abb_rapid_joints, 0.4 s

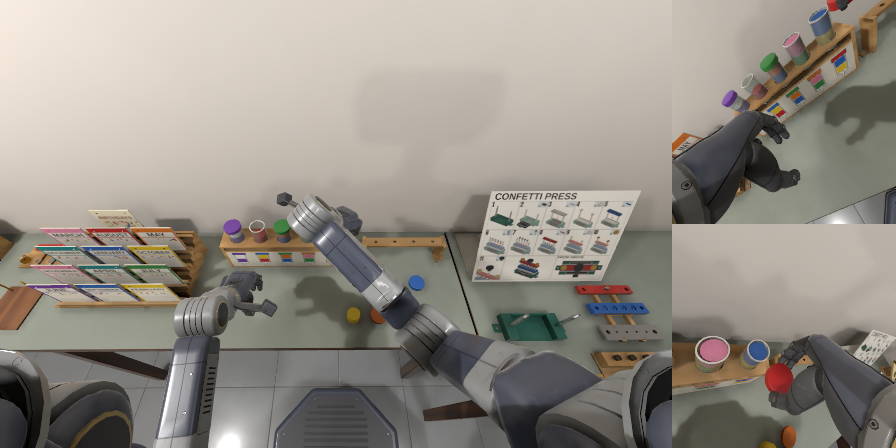R joints -20 35 -27 77 -22 -101 73, 518 -6 1006, 0 0 -100, 82 -58 0, 42, tips 15 17 124, 24 75 125, 6 75 125, -9 41 57, -22 41 51. L joints 4 -19 1 117 3 -61 -5, 372 214 933, 0 0 -100, -100 -1 0, 50, tips 15 -14 125, 24 -79 125, 6 -79 126, -10 -40 66, -21 -39 59. Torso joints 734. Base. Head 0 52. Camera 108 1 1588, 61 0 -79, 0 -100 0
T_ROB_R: MoveAbsJ [-20.4,35.2,-26.6,77.2,-21.6,-100.6,73.3], vmax, fine, tool0;
T_ROB_R: g_MoveTo 42.3;
T_ROB_R: Set_thumb [15.3,17.4,124.5];
T_ROB_R: Set_index [23.7,74.8,125.2];
T_ROB_R: Set_middle [6.1,74.7,125.0];
T_ROB_R: Set_ring [-9.5,41.0,56.6];
T_ROB_R: Set_little [-21.6,41.2,51.4];
T_ROB_L: MoveAbsJ [3.6,-19.1,1.4,117.2,3.4,-61.0,-4.9], vmax, fine, tool0;
T_ROB_L: g_MoveTo 50.0;
T_ROB_L: Set_thumb [15.0,-14.1,124.6];
T_ROB_L: Set_index [24.0,-79.2,125.4];
T_ROB_L: Set_middle [6.4,-79.1,125.7];
T_ROB_L: Set_ring [-9.7,-40.1,65.6];
T_ROB_L: Set_little [-21.5,-39.1,59.4];
Set_torso [734.3];
Set_base [0.0,0.0,0.0];
Set_head [0.1,52.0];

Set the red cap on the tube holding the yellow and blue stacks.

T_ROB_R: MoveAbsJ [-17.4,41.9,-26.2,74.8,-14.3,-93.7,56.6], vmax, fine, tool0;
T_ROB_R: g_MoveTo 27.4;
T_ROB_R: Set_thumb [16.2,32.3,122.2];
T_ROB_R: Set_index [22.8,67.7,124.1];
T_ROB_R: Set_middle [6.2,68.7,124.0];
T_ROB_R: Set_ring [-10.5,43.0,55.7];
T_ROB_R: Set_little [-21.4,41.7,50.8];
T_ROB_L: g_MoveTo 50.5;
T_ROB_L: Set_thumb [15.1,-14.2,124.7];
T_ROB_L: Set_index [24.0,-79.4,125.4];
T_ROB_L: Set_middle [6.4,-78.9,125.7];
T_ROB_L: Set_ring [-9.7,-40.5,65.2];
T_ROB_L: Set_little [-21.3,-39.1,59.5];
Set_head [0.0,51.9];
